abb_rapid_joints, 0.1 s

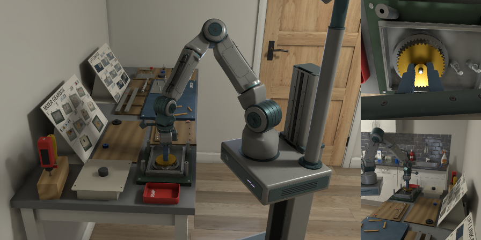R joints -112 -39 -119 128 -53 44 46, 424 -119 72, 0 0 -100, -28 -96 0, 20. Torso joints 558. Base. Camera 823 1069 842, -33 -84 -44, -93 36 1
MoveAbsJ [-111.6,-39.2,-118.6,128.4,-52.5,44.2,46.3], vmax, fine, tool0;
g_MoveTo 19.8;
Set_torso [557.8];
Set_base [0.0,0.0,0.0];

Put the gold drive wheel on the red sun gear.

MoveAbsJ [-111.9,-39.4,-118.8,128.1,-52.7,44.3,46.4], vmax, fine, tool0;
g_MoveTo 0.0;
Set_base [0.1,0.0,0.0];
